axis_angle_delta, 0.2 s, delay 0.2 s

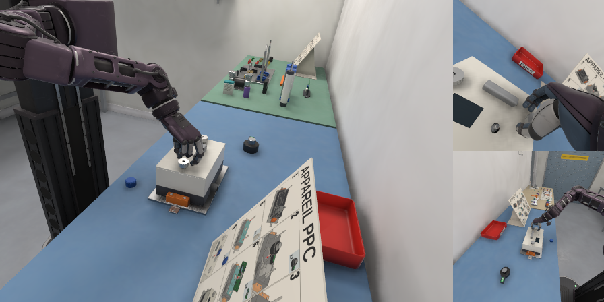R 514 -132 979, 0 0 -100, 100 0 0, 28, tips 12 19 104, 20 59 105, 5 61 105, -9 34 55, -18 33 50. Base. Camera 817 -650 1358, -31 81 -50, 90 42 11

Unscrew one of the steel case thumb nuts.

position: 1.5 -2.7 0.0; rotation: 0.84 0.50 0.21 0.2; gripper: 2.8; thumb: 0.0 0.0 0.0; index: 0.0 0.0 0.0; middle: 0.1 -0.3 0.0; ring: 0.0 0.0 0.0; little: 0.0 0.0 -0.1
base: 0.0 0.0 0.0
